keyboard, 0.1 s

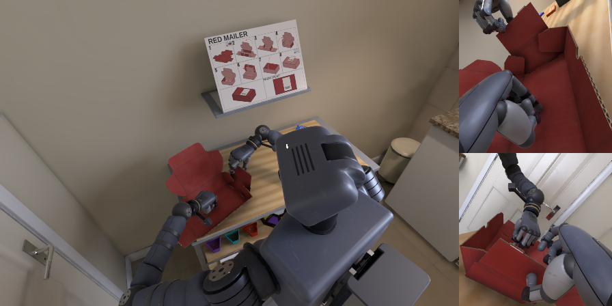R -26 817 731, -37 87 -33, -64 -50 -58, 26, tips 17 19 107, 16 75 108, 6 43 75, -10 40 66, -21 39 59. L -132 913 618, 15 96 24, -53 28 -80, 0, tips 21 -44 80, 17 -53 126, 6 -44 74, -10 -40 66, -22 -39 59. Base. Camera 940, -5 69 73, 100 7 0

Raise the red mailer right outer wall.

R> d18 r5 w16 x1 L> index 0 1 0
